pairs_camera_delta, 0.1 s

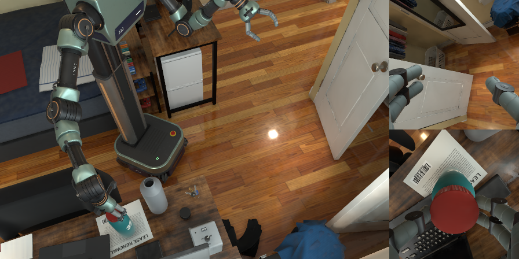R -317 326 1142, 8 57 82, 94 23 -26, 50, tips 0 -35 145, 12 33 146, -12 33 146. L 314 -435 1289, 72 63 29, -68 55 49, 79, tips 0 49 145, 12 -48 147, -12 -48 147. Camera 1352, -5 -56 -83

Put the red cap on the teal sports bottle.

R: position x=+1 y=+3 z=+5 rotation rx=+0.3 ry=+0.1 rz=-0.1 grip=-15 thumb thumb_x=+0 thumb_y=+16 thumb_z=-4 index index_x=+0 index_y=-14 index_z=-3 middle middle_x=+0 middle_y=-13 middle_z=-3 | L: position x=+0 y=+0 z=+0 grip=+1 index index_x=+0 index_y=+0 index_z=+0 middle middle_x=+0 middle_y=+0 middle_z=+0
